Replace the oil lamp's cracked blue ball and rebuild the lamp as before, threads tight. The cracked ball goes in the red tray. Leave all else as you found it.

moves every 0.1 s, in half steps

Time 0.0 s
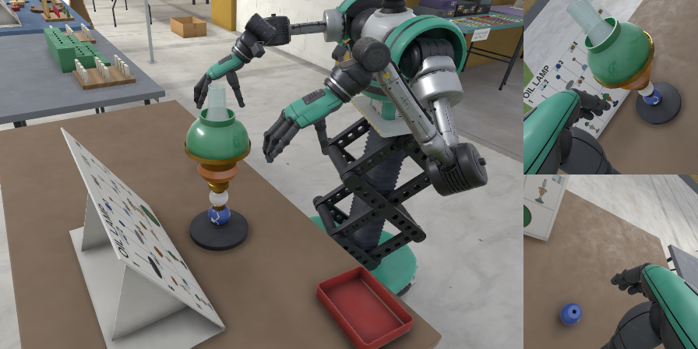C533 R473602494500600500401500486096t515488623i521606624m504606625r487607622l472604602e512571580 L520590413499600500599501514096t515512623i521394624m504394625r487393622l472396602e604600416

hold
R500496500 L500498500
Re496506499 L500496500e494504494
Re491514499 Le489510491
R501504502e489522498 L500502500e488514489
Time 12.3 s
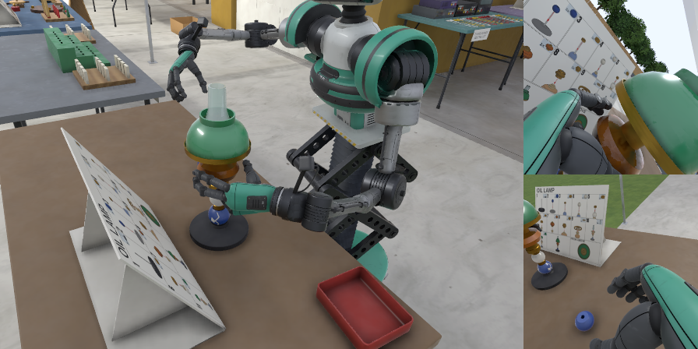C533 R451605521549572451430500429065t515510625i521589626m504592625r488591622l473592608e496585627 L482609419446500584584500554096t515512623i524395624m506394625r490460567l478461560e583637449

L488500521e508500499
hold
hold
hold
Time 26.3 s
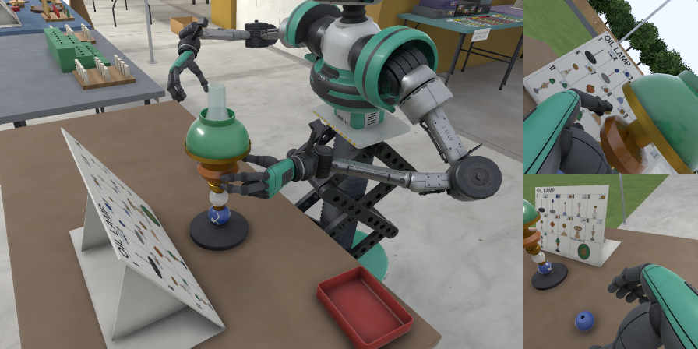C533 R451605521549572451430500429072t515503624i521590625m504590625r488591622l473592608e496585627 L487609422403500523523500597096t515511623i523398626m506395626r490460565l478460558e620607421

L493496473500564500500
L492498471499558498500
L490502470499556498500l500501501
L488504470499558498500
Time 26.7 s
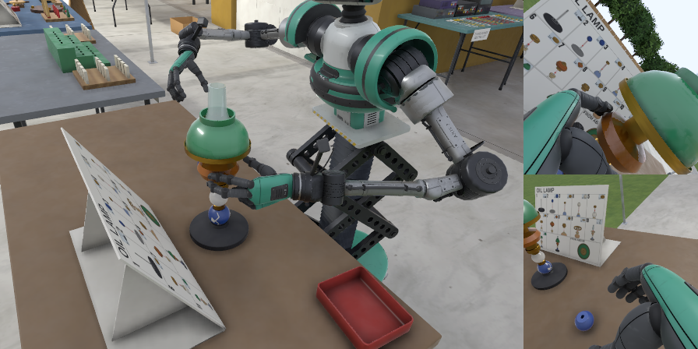C533 R450605521549572451430500429072t515503624i521590625m504590625r488591622l473592608e496585627 L486609420419500559559500581096t515511623i523399626m506395626r490460566l479460559e620612426

L485502474500560500500
L480500479500562500500
L473498490500568500500
L468496498500574500500
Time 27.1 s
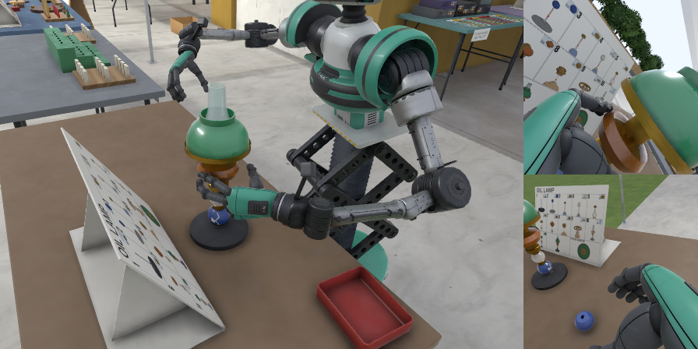C533 R451605521549572451430500429072t515503624i521590625m504590625r488591622l473592608e496585627 L483609417457500590590500543096t515511623i523399626m506395626r490460566l479461560e601618421

L467496503500578500500
L470496510497580499500
L476494517497572499500
L484492522497554499500
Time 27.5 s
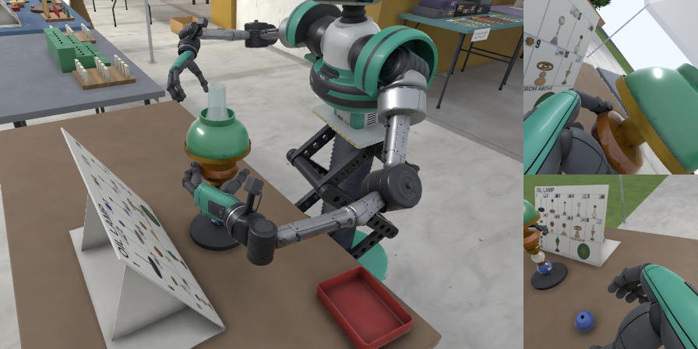C533 R450605521549572451430500429072t515503624i521590625m504590625r488591622l473592608e496585627 L479609419510499600600500490096t515511623i523399626m506395626r490460566l479461560e569612414

L494494519497532499500
L499496511498514501500
hold
Li501495498
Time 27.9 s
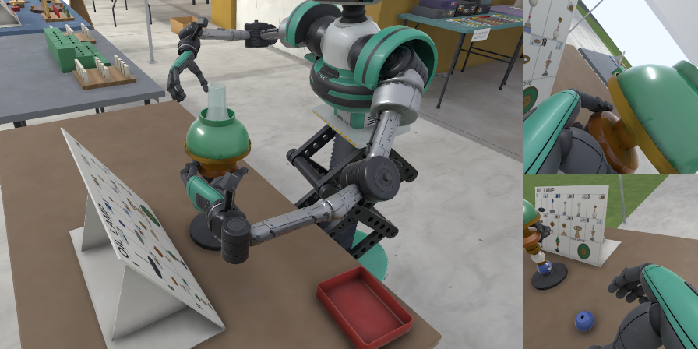C533 R451605521549572451430500429072t515503624i521590625m504590625r488591622l473592608e496585627 L479608422524500597597500476096t515511623i523399626m506395626r490460566l479461560e560609415

hold
Lt500491501i501497499m500504499
L502502499
Lt500492501m500504500
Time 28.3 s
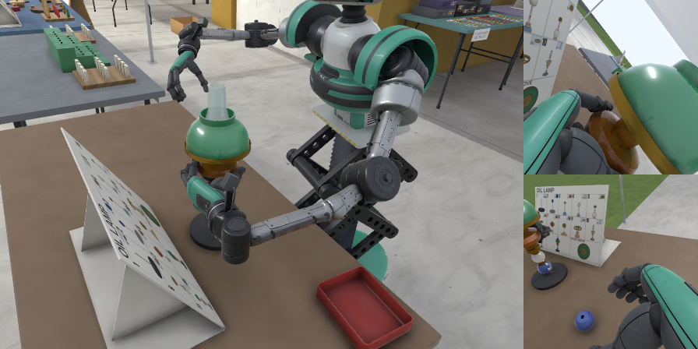C533 R451605521549572451430500429072t515503624i521590625m504590625r488591622l473592608e496585627 L479608422524500597597500476091t515504624i524398625m506398625r490460566l479461560e560609415

Lm500505500
L500500500500498500500t499500500m500506500
hold
Lm500505500
Lt500495501i499500500m500501500
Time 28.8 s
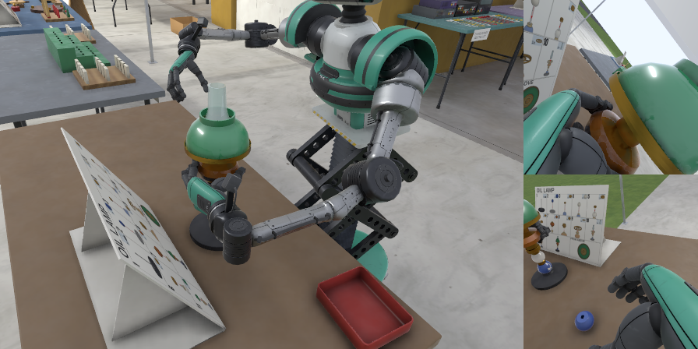C533 R450605521549572451430500429072t515503624i521590625m504590625r488591622l473592608e496585627 L479608422523500597597500477089t515505624i524398625m506404625r490460566l479461560e561609415

L500500500500494500500t500489502i499503501m500504501r500500498l500500498
L504500499500482500500t501483501i499505501m500506500r500500497l501500497
L508502499500462500500t500482501i500505501m500507500
L513502500500438500500r500500497l501499497
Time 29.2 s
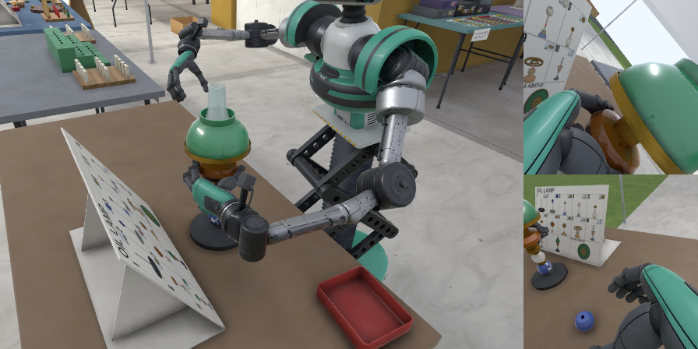C533 R451605521549572451430500429072t515503624i521590625m504590625r488591622l473592608e496585627 L479608422506500600600500494084t516502624i524401626m506404625r490460563l479461557e569612414

L515504499500422500500m500508500r500500497
L515504501501414502500l501500498e658538543
L516504503501414502500t498485501r500500497l500500498e643530559
L513502502503426501500
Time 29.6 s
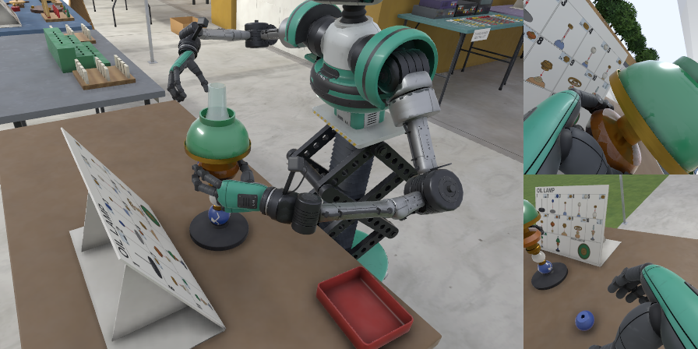C533 R451605521549572451430500429072t515503624i521590625m504590625r488591622l473592608e496585627 L480609422450501587587500550084t517501625i524400626m506403625r490460560l479460554e600619421

L511502501502442499500r500500497l500500498
L508502499502452499500
L508502497500454500500t497486501r500499498l500499498
L508500497501454502500
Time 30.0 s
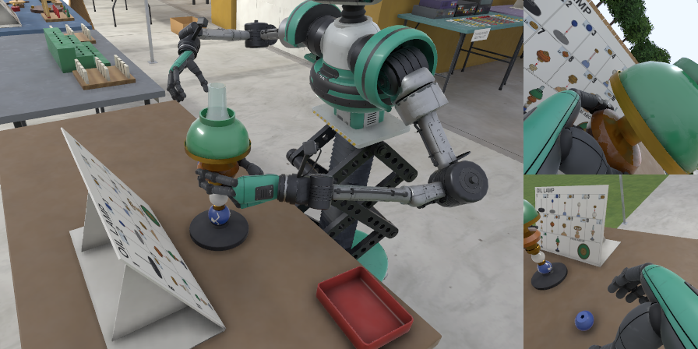C533 R450605521549572451430500429072t515503624i521590625m504590625r488591622l473592608e496585627 L480609422424501565565500576084t517502625i524401626m506404626r491459558l479460552e614616424

L508498499499454504500e521378413
L509498501499452504500r499499499l500499499e494408434
L506500500500450500500e487480479
L507500502500448500500e485540518
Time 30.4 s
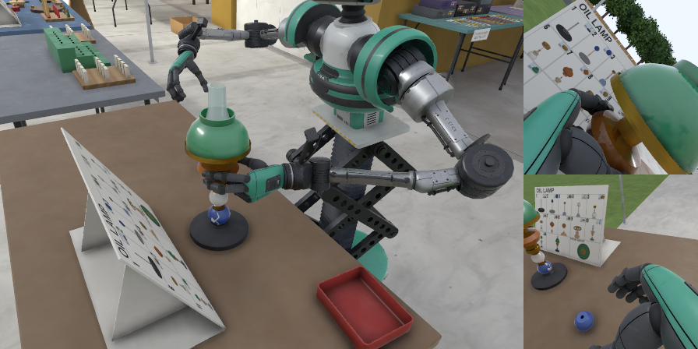C533 R450605521549572451430500429072t515503624i521590625m504590625r488591622l473592608e496585627 L480609423407500537537500593084t516502625i524402626m505404626r490458557l478459551e615599412

L503502503498438501500t497485501m502508500r500499499e472598554
L501500508498418501500
L498500513500404500500
L493500517500398500500t496482501i500501501m502505499r500499500
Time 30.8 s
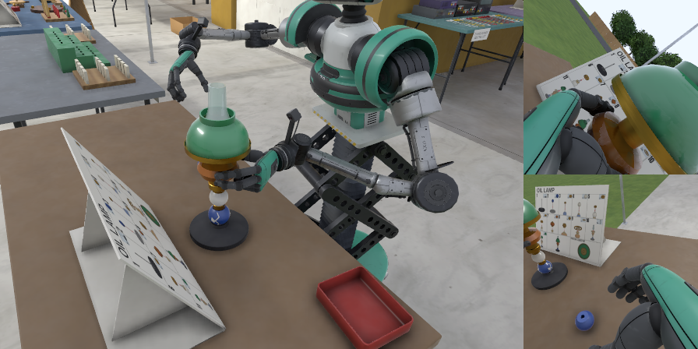C533 R451605521549572451430500429072t515503624i521590625m504590625r488591622l473592608e496585627 L481610422402500481481500598084t516504624i523403627m506406626r490458556l478459551e604624429

L491500516498396501500
L488500515498394501500m501504499e319554638
L486498513499396503500m501504500e317512613
L484498510499400503500e328478590
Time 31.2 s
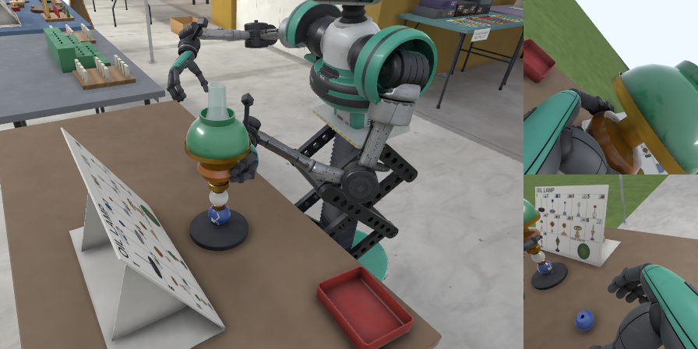C533 R450605521549572451430500429072t515503624i521590625m504590625r488591622l473592608e496585627 L480611423433500426426500567085t516504624i524402627m506405625r490457556l478459551e569637456

L487498506498414501500e357460576
L491496503500438500500e401462570
L494498500500464500500e443474557
L497498499499484498500
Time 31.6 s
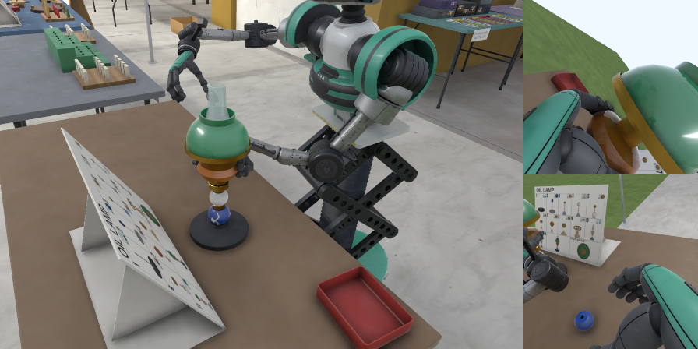C533 R450605521549572451430500429072t515503624i521590625m504590625r488591622l473592608e496585627 L480611423474500403403499526085t515503624i524402627m506405625r490457556l478459551e548631471

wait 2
Lt498486501
Lt499494501i500501500m500502500
Lt500501500i500499500m500499500
L502498499499504498500t500501500
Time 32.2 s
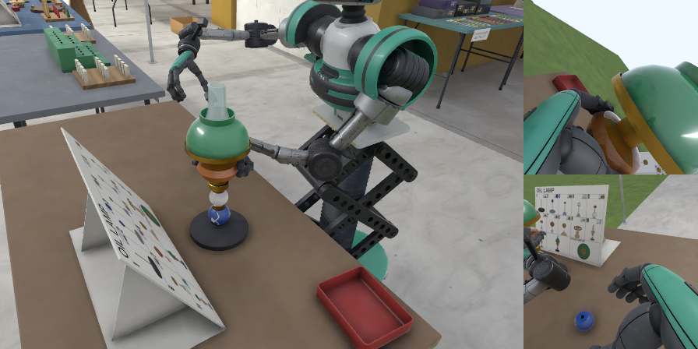C533 R450605521549572451430500429072t515503624i521590625m504590625r488591622l473592608e496585627 L480611423475500403403500525087t515505624i524401626m506404625r490457556l478459551e547630472

L504498507500514500500t500501500i500498499m500498500e523512488
L509498514500528500500t500502500m500497500e545522470
L519500513499552498500t500504500i500498500m500495500e588536449
L526502508499576498500t500506499i500496499m500493500r500502504l501502503e634542433
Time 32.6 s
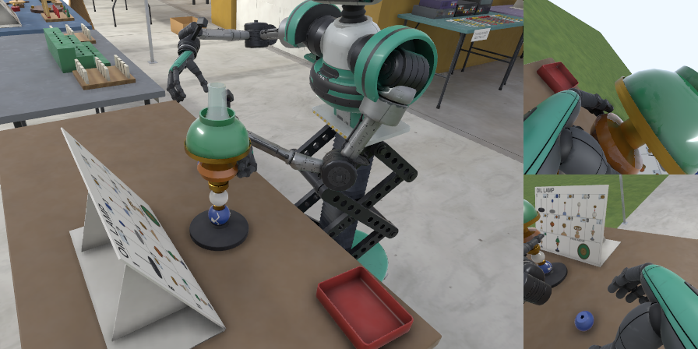C533 R450605521549572451430500429072t515503624i521590625m504590625r488591622l473592608e496585627 L481611425450500413413500550094t515509624i524399626m506400625r490457556l478459551e557635466

L535502498501594497500i500495499r500501503l500502505e673530413
L539500489499600498500m501496500r500502507l500501504e694496387
L533498478500600500500l500500502e695458377
L524498471500596500500r500500504l500500503e680420377
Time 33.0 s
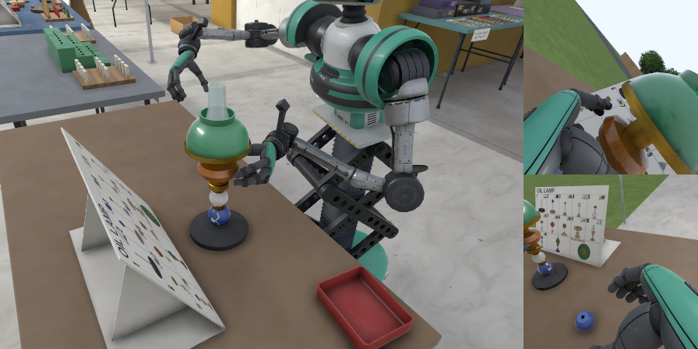C533 R451604521549572451430500429072t515503624i521590625m504590625r488591622l473592608e496585627 L485610425409500458458500591096t515512623i524395625m506395625r490459563l478460555e594635445

L515498463500594500500r500500502l500500503e659374365
L509496459500594500500r500500502e627334364
L502496463500588500500l501500502e585344397
L498496469500576500500e550406453
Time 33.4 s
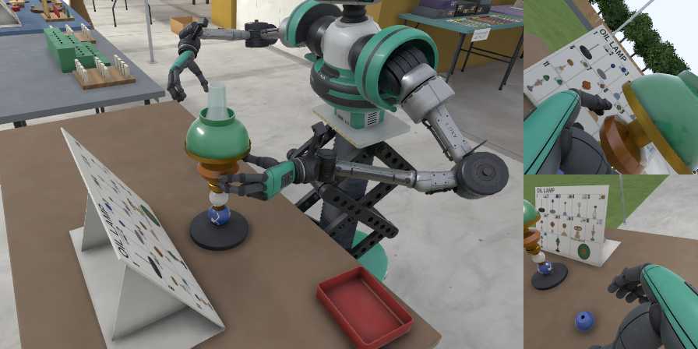C533 R451604521549572451430500429072t515503624i521590625m504590625r488591622l473592608e496585627 L487609422405500530530500595096t515512623i524395625m507395625r490459565l479461559e620607421

L492498471500566500500r500500501e523488507
L490500472499560498500e498556543
L490502470499558498500e462588551
L488502470501560497500e434574525
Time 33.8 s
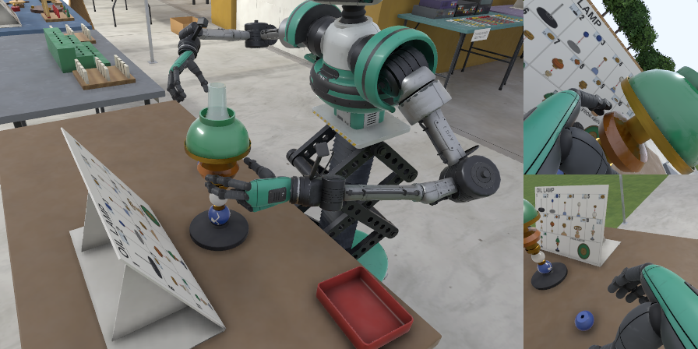C533 R451605521549572451430500429072t515503624i521590625m504590625r488591622l473592608e496585627 L486609420423500564564500577096t515512623i524395625m507395625r490459566l479461559e620613426

L485500474500562500500e415542487
L477500482500566500500
L471498491500570500500
L468494498500574500500
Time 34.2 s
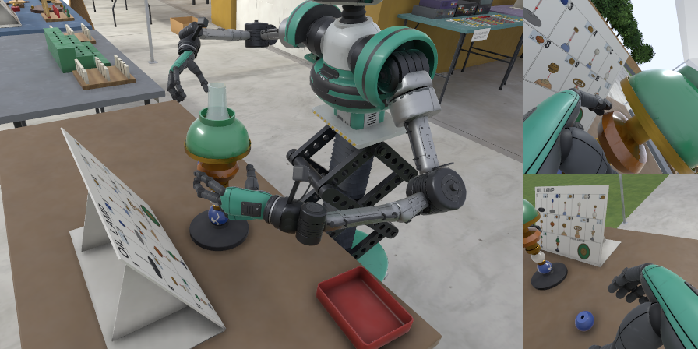C533 R451605521549572451430500429072t515503624i521590625m504590625r488591622l473592608e496585627 L482609417466499594594500534096t515512623i524395625m507395625r490459566l479461559e600617419

L468496505499578498500
L470496512497580499500
L477492519497568499500
L486492522497550499500
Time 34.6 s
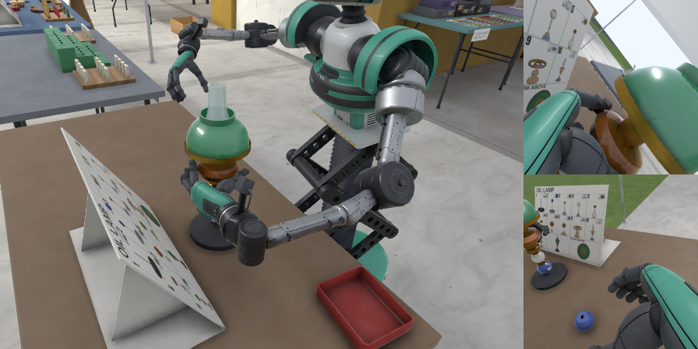C533 R450605521549572451430500429072t515503624i521590625m504590625r488591622l473592608e496585627 L479608419512499599599500488096t515512623i524395625m507395625r490459566l479461559e568611414

L495496516497528499500
L501498508498512501500
hold
hold
Lt500497501i500501500
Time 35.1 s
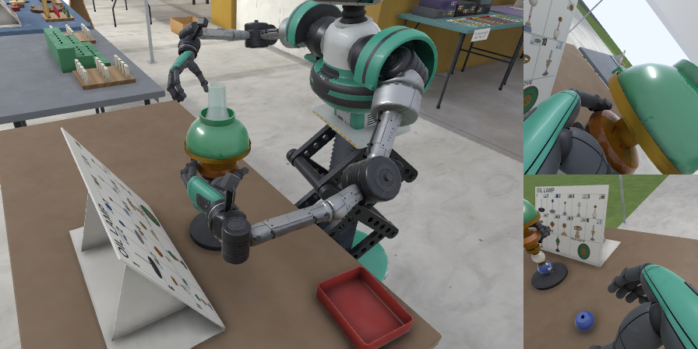C533 R451605521549572451430500429072t515503624i521590625m504590625r488591622l473592608e496585627 L479608422524500597597500476096t515512623i524395625m507395625r490459566l479461559e560608414

Lt500491501i500505501m500504500
L500500500i500506501
Li500506501m500504500
L500500500500498500500t499500500i500505500m500505500
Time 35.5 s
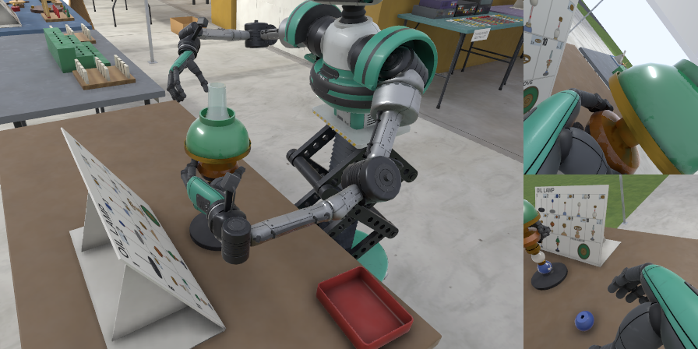C533 R451605521549572451430500429072t515503624i521590625m504590625r488591622l473592608e496585627 L479608422524500597597500476089t516504624i524401626m507398625r490459566l479461559e560608414

hold
L500500500500496500500i500503500m500505500
L502500499500488500500i500498500m500505500
L506500498500474500500m500505500
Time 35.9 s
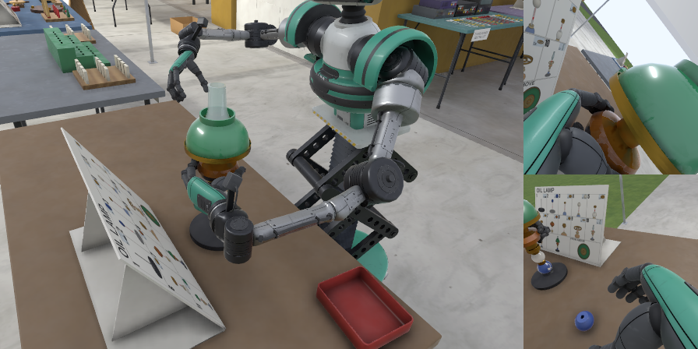C533 R450605521549572451430500429072t515503624i521590625m504590625r488591622l473592608e496585627 L479608422520500598598500480087t515506624i524404626m507404625r490459566l479461559e563610414

L512502498501450502500m499500500
L516502499501430502500t500493501i500504500m500502500r500500499e654532506
L519502500501418502500t500487502i499507501m500504500r500500497l500500498e671522518
L518500502503414501500t501484502i499509501m500507500e662508529
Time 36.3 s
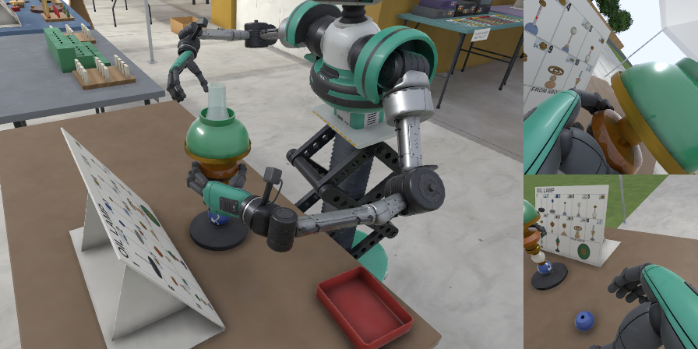C533 R451604521549572451430500429072t515503624i521590625m504590625r488591622l473592608e496585627 L479609421478501597597500522085t515503624i524403625m506404625r490459565l479461559e590615415

L516500505503416501500m500508500r500500497l501500497
L514500504500424500500i499509501r500500497
L512500504500430500500l501499498
L510498505501432502500r500500497l500500498
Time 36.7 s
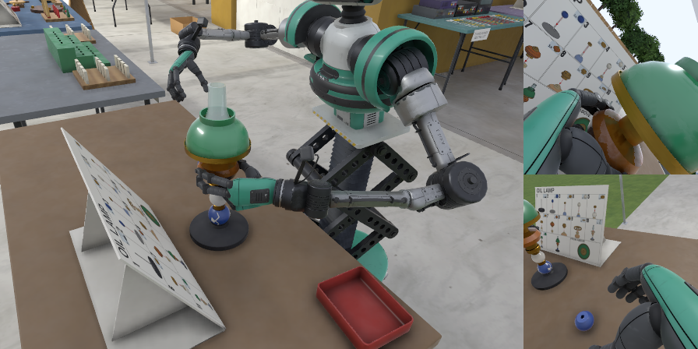C533 R450605521549572451430500429072t515503624i521590625m504590625r488591622l473592608e496585627 L480609422431501572572500569083t515503625i524404626m506405626r490459562l479460556e613613421

L510496505501434504500r500500497l500500498e531428462
L508496506501436504500e505466477
L506498506501434502500r500499497l500499498e486536522
L505498509500422500500e464602567
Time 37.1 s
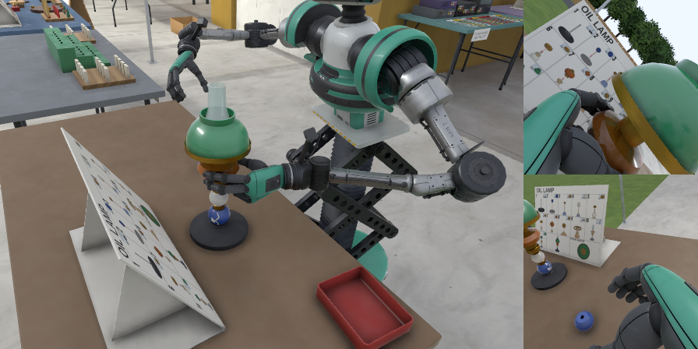C533 R450605521549572451430500429072t515503624i521590625m504590625r488591622l473592608e496585627 L480609422406499534534500594083t514503625i524405626m505406626r491459559l479460553e616607418

L502498512500410500500e425640608
L497498516500400500500t502483502i499505501r499499498l500499498
L493496517501396502500
L489496518501394502500e320572635
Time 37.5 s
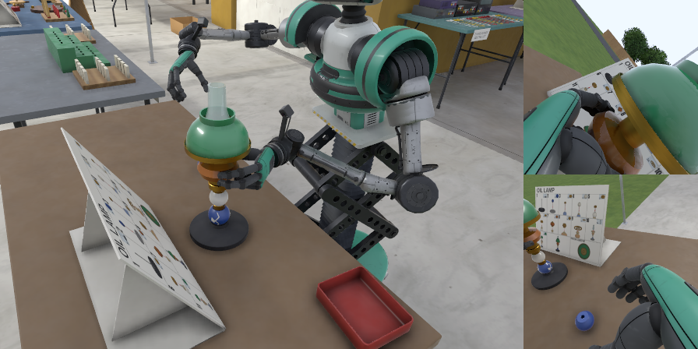C533 R451605521549572451430500429072t515503624i521590625m504590625r488591622l473592608e496585627 L481610422403500476476500597083t514505624i524406626m505407626r490458557l479459552e595634444

L486498515499392503500e309526603
L485496511499396503500e315490584
L484496508499404503500e332466572
L487496505499422503500e369458562
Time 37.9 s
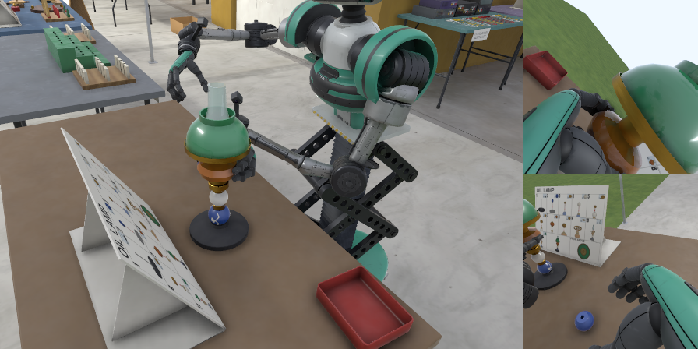C533 R450605521549572451430500429072t515503624i521590625m504590625r488591622l473592608e496585627 L480611423451501413413500549083t513503625i524404626m505406626r490458556l478458551e559635463

L492496501499446503500t504485501i499507500r500499500e414464559
L495496498498470501500e455478547
hold
L501496497500498500500
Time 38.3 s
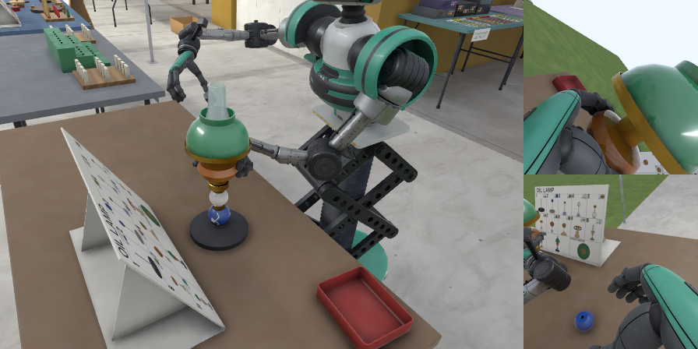C533 R450605521549572451430500429072t515503624i521590625m504590625r488591622l473592608e496585627 L480611423475500403403500525083t513502624i523404625m505405626r490457556l478458551e547630472

hold
Lt506486502
Lt503493501i500503501m501503500
Lt500501500i500499500m500499500
hold
L501498497500502500500t500501500i500498500m500498500
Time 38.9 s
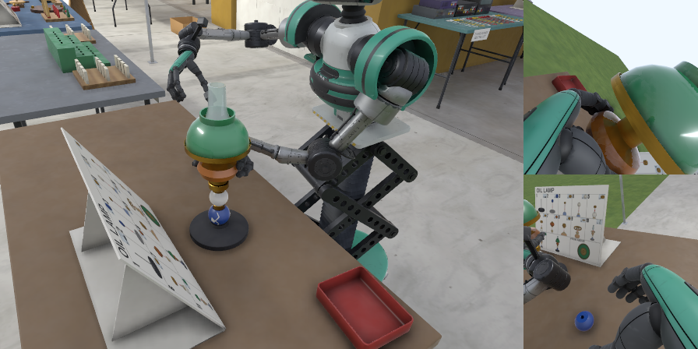C533 R450605521549572451430500429072t515503624i521590625m504590625r488591622l473592608e496585627 L480611423475500403403500525086t511505624i523404625m504404625r490457556l478458551e547630472

L503500503500510500500t501501500i500498500m500498500e516508490
L506502513500520500500t501503500i500496500m500497500e533518478
L515502514500542500500t502507499i500493499m501492500r500502503l500501501e569532455
L525502511499566498500t502505499r500502506l500502505e617542441
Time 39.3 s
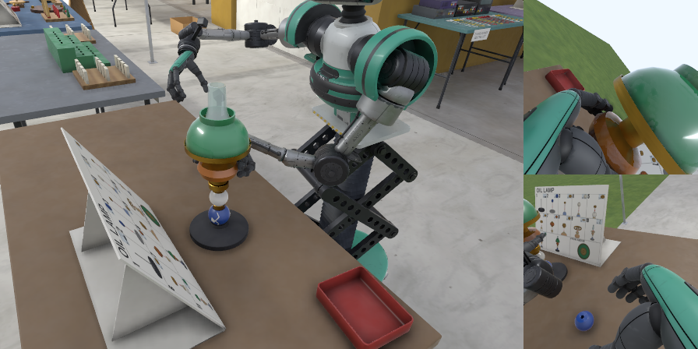C533 R450605521549572451430500429072t515503624i521590625m504590625r488591622l473592608e496585627 L480610425461500408408500539094t512509624i523399625m504400626r490458556l478459551e554634467

L532500502501588497500t502503500m502495500r500501505l500501504e661538422
L538500493501600497500r500500503l500500505e690512399
L537500483500600500500t501500500r500500502l501501504
L527498474500596500500r500500502l501501504e689436378
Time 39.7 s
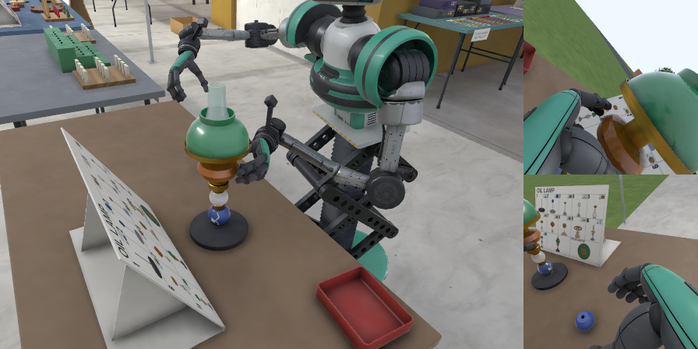C533 R451605521549572451430500429072t515503624i521590625m504590625r488591622l473592608e496585627 L484610426417501445445500583096t514512623i523395624m506395625r490459561l478460556e590636448

L517498464500594500500r500500502e669394370
L514498459500594500500r500500502e644348360
L508498461500592500500r500500502e606334377
L500496468500582500500r500500502e563376430
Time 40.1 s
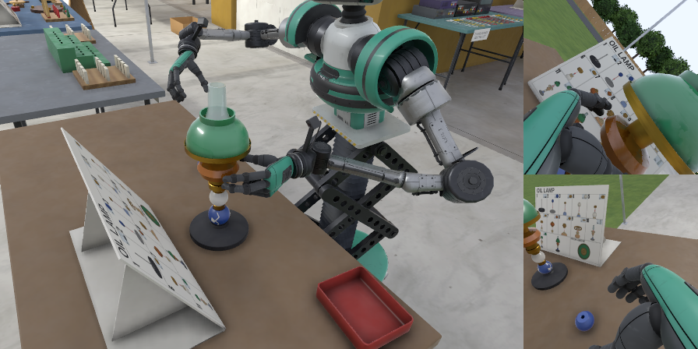C533 R451605521549572451430500429072t515503624i521590625m504590625r488591622l473592608e496585627 L487609422401500517517500599096t515511623i523395624m506395625r490459564l479461559e619610422

L493496473500570500500e532454487
L492498471500562500500
L490502470499558498500
L488504470501558497500
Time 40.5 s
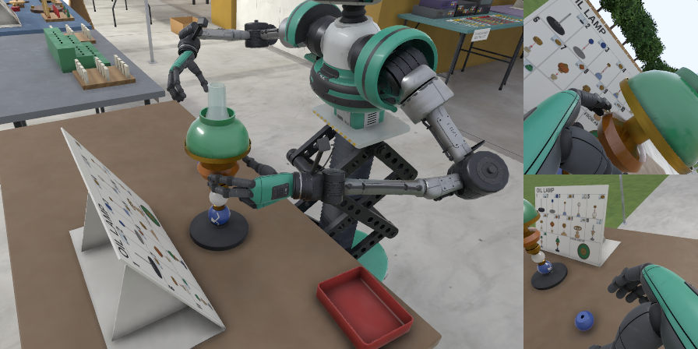C533 R451605521549572451430500429072t515503624i521590625m504590625r488591622l473592608e496585627 L486609420420500561561500580096t515511623i523395624m506395625r490459566l479461559e621611425

L484502472501560497500
L481500477500564500500
L474498486500568500500e390496444
L469496496500572500500e374482440
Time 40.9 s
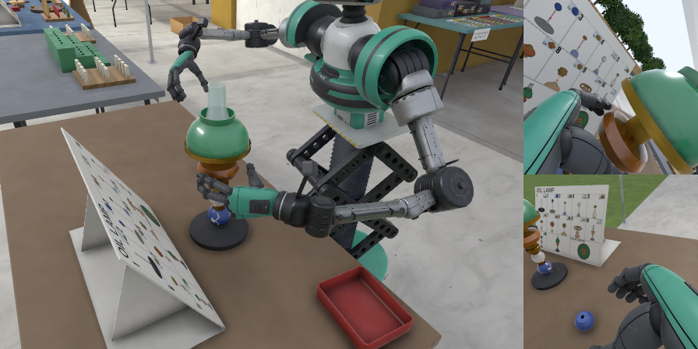C533 R451605521549572451430500429072t515503624i521590625m504590625r488591622l473592608e496585627 L484609417450500586586500550096t515511623i523395624m506395625r490459566l479461559e603618421

L468494500498574501500e355480452
L469496508497576499500e336476471
L474496515497576499500
L482494521497560499500
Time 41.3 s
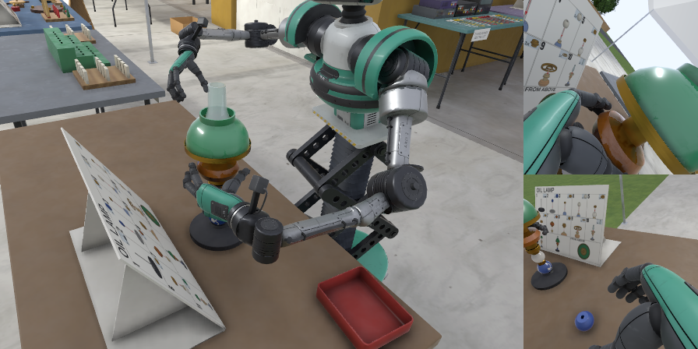C533 R450605521549572451430500429072t515503624i521590625m504590625r488591622l473592608e496585627 L479609419506499600600500494096t515511623i523395624m506395625r490459566l479461559e571612414

L492494520497540499500
L498496513
L501496504500506500500
hold
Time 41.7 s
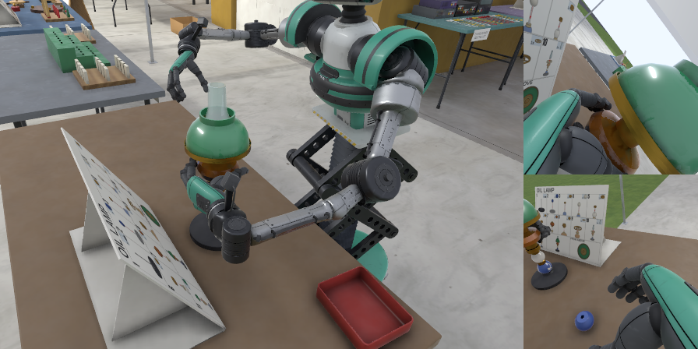C533 R451605521549572451430500429072t515503624i521590625m504590625r488591622l473592608e496585627 L479608422524500597597500476096t515511623i523395624m506395625r490459566l479461559e560609414

hold
Lt500494501i500507501m500503500
L500500500t500492501i500508501m500504500
Lt500497501i501507501m500504500
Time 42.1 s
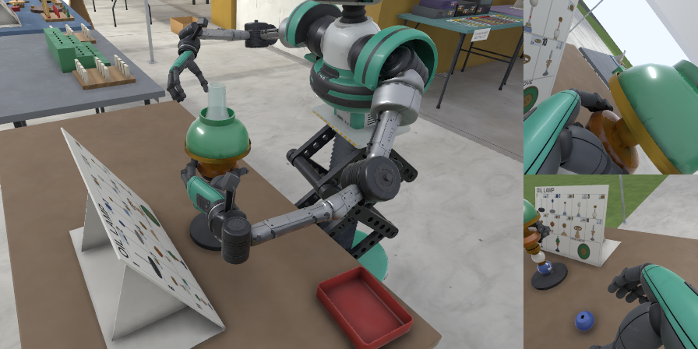C533 R451605521549572451430500429072t515503624i521590625m504590625r488591622l473592608e496585627 L479608421524500597597500476095t515510622i523402625m506398625r490459566l479461559e560609414

L498500501500498500500i501505500m500505500
Li500501500m500505500
Lm500505500
Lm500505500
